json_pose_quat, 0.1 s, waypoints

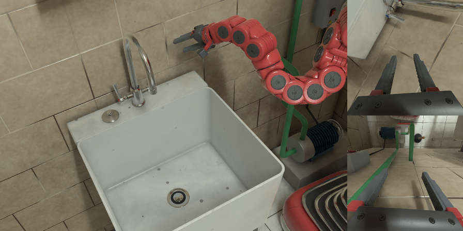R 592 53 566, 0 0 -100, 0 100 0, 80. L 505 561 531, 71 44 -56, 26 58 78, 39. Camera -538 963 1342, 66 -21 -72, -39 -92 -9
{"right": {"position": [0.592, 0.053, 0.566], "rotation": [0.001, 0.000, -1.000, 0.001], "gripper": 0.080}, "left": {"position": [0.505, 0.561, 0.531], "rotation": [0.299, 0.284, 0.836, 0.363], "gripper": 0.039}}

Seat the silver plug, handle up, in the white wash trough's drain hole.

{"right": {"rotation": [0.000, 0.000, -1.000, 0.000]}, "left": {"position": [0.497, 0.587, 0.557], "rotation": [0.285, 0.220, 0.878, 0.314]}}
